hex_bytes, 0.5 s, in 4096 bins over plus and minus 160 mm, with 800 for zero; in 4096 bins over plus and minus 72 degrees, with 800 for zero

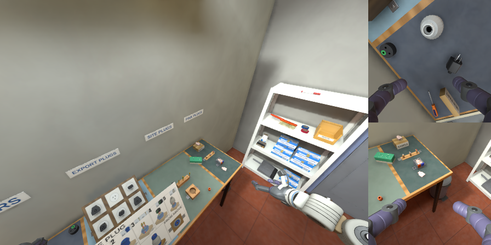R 373 555 336, -8 64 76, 99 0 11, 64, tips 0 -41 146, 0 40 146. L -542 679 98, -19 97 15, 19 18 -97, 62, tips 0 40 146, 0 -39 147. Base. Camera 804, 0 54 84, 100 0 0

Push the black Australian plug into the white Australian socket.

8037FA8008008008007D9800800800800800800721A0899B730919A6A81D800800800800800800800800800
